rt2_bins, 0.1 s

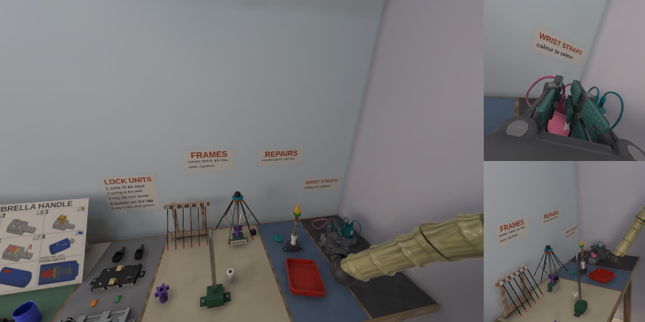R 935 -120 126, 99 9 10, 9 -100 -1, 17. Base. Camera 137 35 706, 87 36 -33, 38 -92 0

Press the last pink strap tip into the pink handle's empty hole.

0 124 127 132 128 128 128 216 128 128 128
